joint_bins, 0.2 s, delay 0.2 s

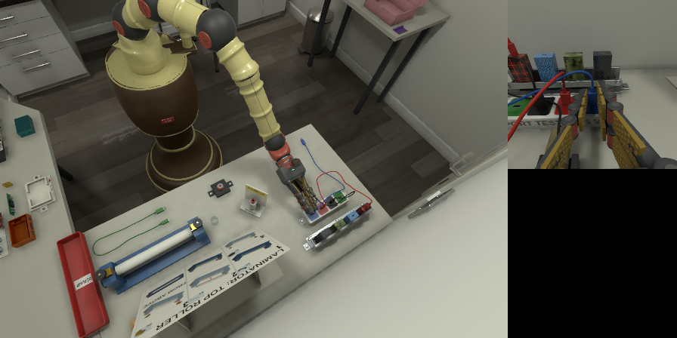R joints -33 54 26 71 -147 46 -17, 841 399 880, 94 15 -30, 16 -99 1, 15. Torso joints 243. Base. Camera 1048 52 1757, -43 21 -88, 37 93 4

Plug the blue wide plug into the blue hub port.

128 128 128 128 128 128 128 54 128 128 128 128
